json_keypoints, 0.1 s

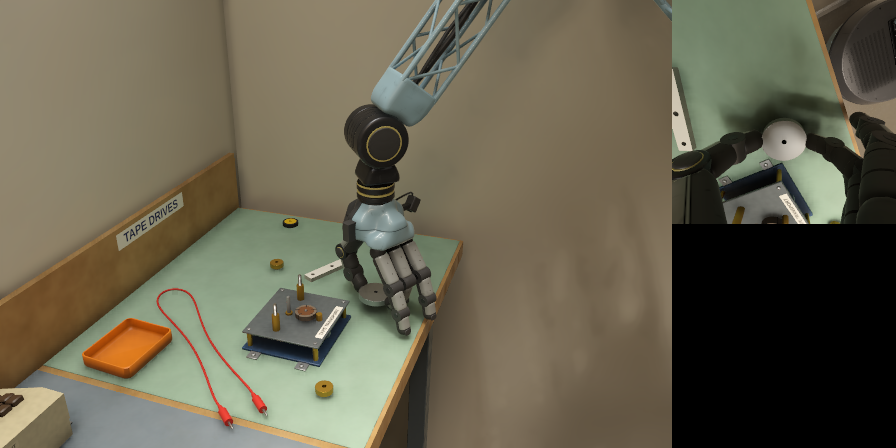R 620 -116 25, -1 0 -100, -86 50 1, 51, tips 0 -38 165, 30 94 176, 0 36 169, -30 95 176. Camera 361 792 610, 31 -85 -43, -94 -33 -2
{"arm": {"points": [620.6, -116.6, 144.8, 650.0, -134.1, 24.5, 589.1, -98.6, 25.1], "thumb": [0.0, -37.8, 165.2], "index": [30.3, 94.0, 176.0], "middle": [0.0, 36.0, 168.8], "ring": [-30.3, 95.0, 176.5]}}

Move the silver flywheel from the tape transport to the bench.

{"arm": {"points": [620.0, -116.2, 141.5, 642.9, -130.2, 21.3, 595.0, -102.1, 21.7], "thumb": [0.0, -22.7, 160.1], "index": [30.3, 94.1, 175.9], "middle": [0.0, 11.4, 159.3], "ring": [-30.3, 95.8, 176.0]}}
